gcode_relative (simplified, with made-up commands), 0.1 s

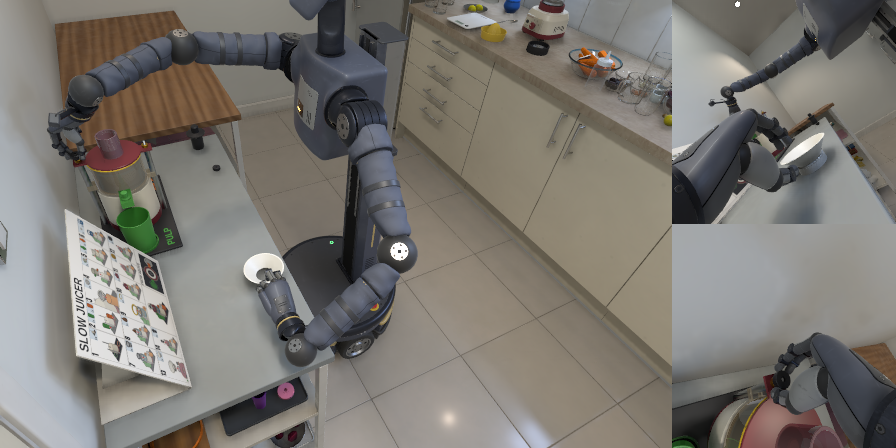R 743 -141 1012, 0 0 -100, 76 -65 0, 24, tips 14 27 124, 24 63 125, 5 69 125, -10 43 56, -22 41 51. L 364 341 802, 0 -81 -59, 0 59 -81, 30, tips 15 -24 124, 23 -69 126, 6 -69 125, -10 -40 66, -21 -39 60. Base. Camera 559 1033 1718, -34 -63 -69, -90 44 4

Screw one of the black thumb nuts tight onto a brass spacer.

T1 G91 G1 X-0.6 Y0.1 Z-0.1 A-0.2 B-0.1 C9.3 S32.9
T1 M100 (index) -0.5 1.1 0.0
T1 M100 (middle) 0.9 -1.4 0.0
T1 M100 (ring) 0.0 -0.2 2.7
T1 M100 (little) 0.5 -0.6 2.1
T2 G91 G1 X0.0 Y0.0 Z0.0 A0.0 B0.0 C0.0 S29.8
